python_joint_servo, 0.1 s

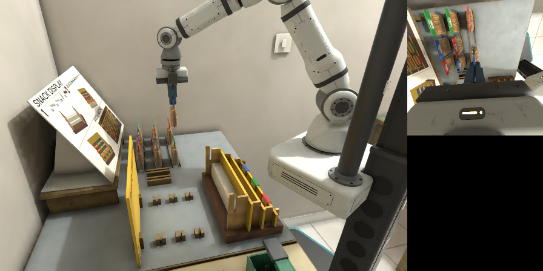R joints -41 28 91 0 60 66, 491 369 228, 1 0 -100, -42 -91 -1, 2. Torso joints 495. Base. Camera -288 836 537, 70 -55 -45, -62 -79 0
arm.servo_j([-0.709, 0.495, 1.584, -0.001, 1.054, 1.144])
arm.gripper.move(0.002)
torso.move(0.495)
base.move(0.000, 0.000, 0.000)

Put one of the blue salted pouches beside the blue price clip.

arm.servo_j([-0.754, 0.391, 1.691, -0.001, 1.056, 1.189])
arm.gripper.move(0.000)
